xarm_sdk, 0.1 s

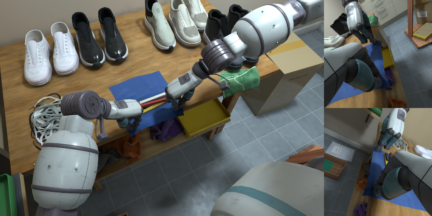R 546 -30 781, 2 4 -100, 41 91 4, 0, tips 18 49 154, 25 63 154, 9 56 79. L 575 157 780, 0 -5 -100, 1 100 -5, 0, tips 19 -52 152, 25 -66 155, 9 -56 79. Base. Camera 196 320 1495, 44 -35 -83, -60 -80 1
right.set_servo_cartesian([545.8, -29.9, 781.4, 177.5, -0.1, 155.9])
right.set_gripper_position(0)
right.move_thumb(18.1, 49.5, 153.5)
right.move_index(25.4, 62.5, 154.5)
right.move_middle(9.0, 56.1, 78.9)
left.set_servo_cartesian([575.0, 157.4, 780.0, -176.9, 0.0, 179.6])
left.set_gripper_position(0)
left.move_thumb(19.1, -52.3, 152.4)
left.move_index(24.8, -66.1, 155.3)
left.move_middle(8.7, -55.9, 78.9)
base.move(0.0, 0.0, 0.0)

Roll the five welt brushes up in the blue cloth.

right.set_servo_cartesian([546.0, -31.1, 784.9, 177.5, -0.2, 155.8])
right.move_thumb(22.5, 60.2, 150.4)
right.move_index(26.8, 53.6, 151.4)
right.move_middle(9.0, 55.8, 79.1)
left.set_servo_cartesian([574.6, 158.7, 783.1, -177.0, -0.1, 179.7])
left.move_thumb(21.8, -58.2, 150.8)
left.move_index(25.7, -58.1, 152.6)
left.move_middle(8.7, -55.9, 78.7)
